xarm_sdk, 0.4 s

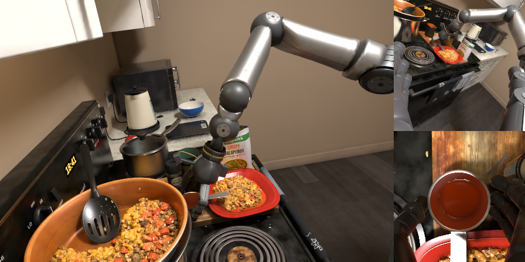R 560 -593 963, 36 -30 -88, -66 -75 -1, 80, tips 0 -49 145, 23 47 147, 0 48 147, -23 47 147. L 485 65 1259, -1 -100 -7, -93 -1 36, 126, tips 0 76 145, 23 -74 147, 0 -74 147, -23 -74 147. Camera 974 -184 1425, -69 -60 -39, -61 78 -12
right.set_servo_cartesian([560.3, -592.7, 963.4, -179.1, -27.8, -41.6])
right.set_gripper_position(537)
right.move_thumb(0.0, -49.4, 145.0)
right.move_index(23.0, 46.8, 146.7)
right.move_middle(0.0, 47.9, 146.7)
right.move_ring(-23.0, 47.0, 146.9)
left.set_servo_cartesian([484.5, 65.2, 1259.4, 101.1, -68.4, -11.1])
left.set_gripper_position(850)
left.move_thumb(0.0, 75.8, 144.9)
left.move_index(23.0, -74.1, 146.5)
left.move_middle(0.0, -74.1, 146.5)
left.move_ring(-23.0, -74.1, 146.5)

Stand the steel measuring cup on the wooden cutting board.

right.set_servo_cartesian([555.1, -582.0, 992.2, -179.1, -27.8, -41.6])
right.set_gripper_position(536)
right.move_thumb(0.0, -48.9, 145.0)
right.move_index(23.0, 47.3, 146.7)
right.move_middle(0.0, 48.0, 146.7)
right.move_ring(-23.0, 47.5, 146.9)
left.set_servo_cartesian([484.4, 65.2, 1259.4, 101.0, -68.4, -11.1])
